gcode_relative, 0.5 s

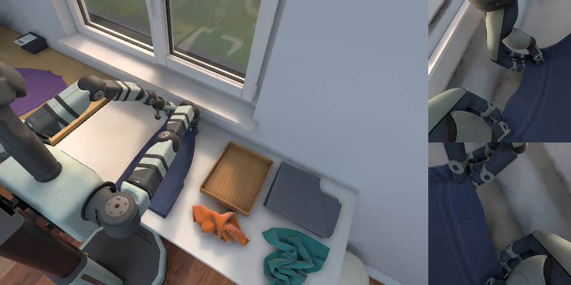R 668 -62 22, -17 -5 -98, 91 38 -18, 7, tips 12 29 104, 17 49 105, 3 49 105, -11 50 102. L 649 54 57, 0 4 -100, -88 47 2, 0, tips 16 -45 100, 19 -50 107, 4 -41 103, -11 -40 102. Base. Camera -33 -523 1028, 55 25 -80, 49 -87 7

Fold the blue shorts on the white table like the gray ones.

T1 G91 G1 X2.9 Y2.6 Z1.1 A0.0 B0.0 C0.0 S18.5
T1 M100 (thumb) 0.2 -0.8 -0.2
T1 M100 (index) 0.0 6.1 0.3
T1 M100 (middle) -0.2 4.5 0.0
T1 M100 (ring) 0.0 5.2 0.0
T2 G91 G1 X0.0 Y0.0 Z0.0 A0.0 B0.0 C0.0 S0.4
T2 M100 (index) -0.1 1.2 -0.1
T2 M100 (ring) 0.0 1.1 -0.1
